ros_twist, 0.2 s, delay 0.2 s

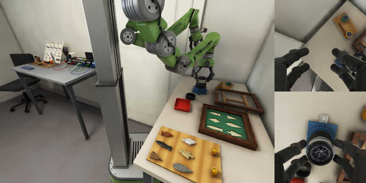R 497 104 95, -1 0 -100, 96 -27 -1, 52, tips 18 -34 147, 18 34 147, -18 34 147, -18 -34 147. L 500 265 249, 36 9 -93, 25 -97 0, 45, tips 18 31 147, 18 -31 146, -18 -31 146, -18 31 146. Base. Camera 78 -710 459, -5 87 -49, 100 3 -4

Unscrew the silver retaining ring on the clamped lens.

right_twist: {linear: {x: -0.002, y: -0.003, z: 0.001}, angular: {x: 0.00, y: 0.01, z: 1.00}}
right_gripper: {position: 0.025}
right_thumb: {thumb_x: 0.000, thumb_y: 0.077, thumb_z: -0.025}
right_index: {index_x: 0.000, index_y: -0.110, index_z: -0.040}
right_middle: {middle_x: 0.000, middle_y: -0.119, middle_z: -0.039}
right_ring: {ring_x: 0.000, ring_y: 0.112, ring_z: -0.040}
left_twist: {linear: {x: 0.000, y: 0.000, z: 0.000}, angular: {x: 0.00, y: 0.00, z: 0.00}}
left_gripper: {position: 0.046}
left_thumb: {thumb_x: 0.000, thumb_y: 0.000, thumb_z: 0.000}
left_index: {index_x: 0.000, index_y: 0.000, index_z: 0.000}
left_middle: {middle_x: 0.000, middle_y: 0.000, middle_z: 0.000}
left_ring: {ring_x: 0.000, ring_y: 0.000, ring_z: 0.000}
cmd_vel: {linear: {x: 0.000, y: 0.000}, angular: {z: 0.00}}
